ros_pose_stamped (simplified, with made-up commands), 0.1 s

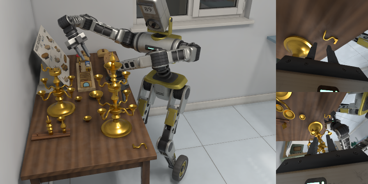R 450 -243 1138, -9 49 -87, -96 19 21, 28. L 371 -74 860, 13 21 -97, -92 38 -4, 33. Base. Camera 1546 768 1743, -74 -45 -50, -52 85 -1
right_pose: {position: {x: 0.4500, y: -0.2430, z: 1.1377}, orientation: {x: -0.593, y: 0.763, z: 0.228, w: 0.118}}
right_gripper: {position: 0.0280}
left_pose: {position: {x: 0.3711, y: -0.0737, z: 0.8596}, orientation: {x: -0.555, y: 0.823, z: 0.051, w: 0.112}}
left_gripper: {position: 0.0328}
base: {forward: 0.0000, left: 0.0000, turn_left: 0.000}

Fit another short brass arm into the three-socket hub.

right_pose: {position: {x: 0.4452, y: -0.2299, z: 1.1309}, orientation: {x: -0.524, y: 0.808, z: 0.250, w: 0.103}}
left_pose: {position: {x: 0.3722, y: -0.0716, z: 0.8473}, orientation: {x: -0.521, y: 0.844, z: 0.066, w: 0.112}}
base: {forward: -0.0001, left: -0.0001, turn_left: 0.000}
